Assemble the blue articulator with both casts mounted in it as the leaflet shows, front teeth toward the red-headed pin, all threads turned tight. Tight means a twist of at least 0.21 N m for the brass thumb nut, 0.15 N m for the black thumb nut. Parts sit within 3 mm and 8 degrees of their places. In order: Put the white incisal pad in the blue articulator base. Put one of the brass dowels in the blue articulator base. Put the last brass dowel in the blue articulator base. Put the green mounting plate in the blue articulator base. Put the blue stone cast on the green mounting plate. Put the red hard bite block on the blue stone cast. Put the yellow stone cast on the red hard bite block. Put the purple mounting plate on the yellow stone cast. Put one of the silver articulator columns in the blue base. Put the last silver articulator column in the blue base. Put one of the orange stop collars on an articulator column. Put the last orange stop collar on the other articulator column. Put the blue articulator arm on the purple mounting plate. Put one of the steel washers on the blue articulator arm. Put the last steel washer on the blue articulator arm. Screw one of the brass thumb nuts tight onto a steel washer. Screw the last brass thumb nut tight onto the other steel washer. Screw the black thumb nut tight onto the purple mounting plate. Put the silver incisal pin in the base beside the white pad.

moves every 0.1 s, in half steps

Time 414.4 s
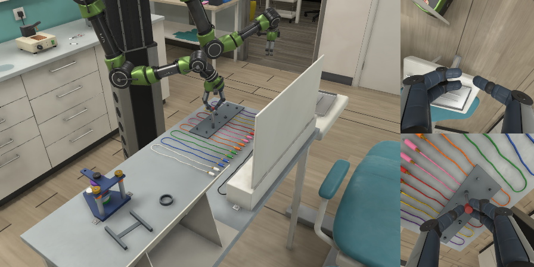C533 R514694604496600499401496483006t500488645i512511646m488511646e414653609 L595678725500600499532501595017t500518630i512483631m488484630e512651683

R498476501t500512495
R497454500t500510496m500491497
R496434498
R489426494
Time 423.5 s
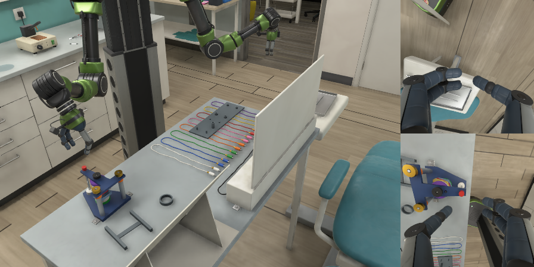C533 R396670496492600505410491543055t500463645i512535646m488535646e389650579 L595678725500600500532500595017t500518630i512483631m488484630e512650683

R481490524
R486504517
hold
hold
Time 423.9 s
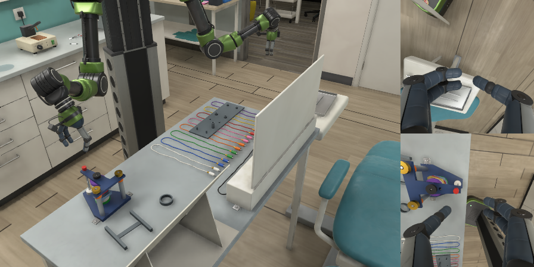C533 R394669499492600505410491543059t500461645i512538646m488537646e389651581 L595678725500600499532501595017t500518630i512483631m488484630e512651683

R498502501
hold
hold
hold
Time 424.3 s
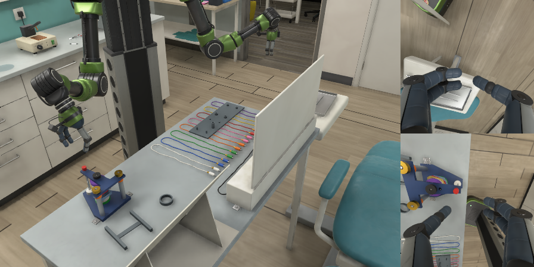C533 R394670499492600505410491543059t500461645i512538646m488537646e389651581 L595678725500600500532500595017t500518630i512483631m488484630e512650683

hold
hold
hold
hold
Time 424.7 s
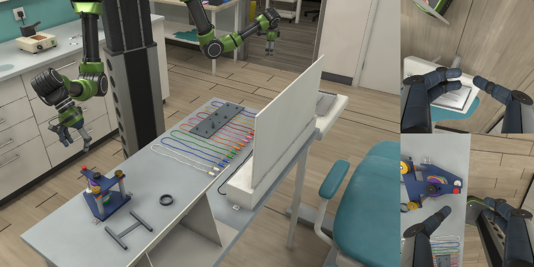C533 R394670499492600505410491542059t500461645i512538646m488537646e389651581 L595678725500600499532501595017t500518630i512483631m488484630e512650683

hold
hold
hold
hold
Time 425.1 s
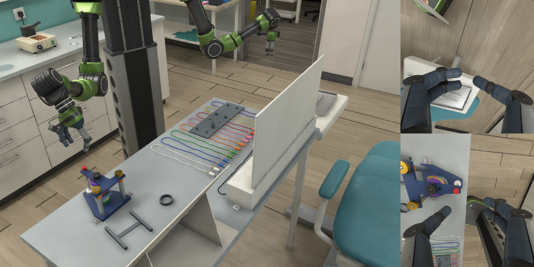C533 R394670499492600505410491542059t500461645i512538646m488537646e389651581 L595678725500600499532500595017t500518630i512483631m488484630e512650683

done
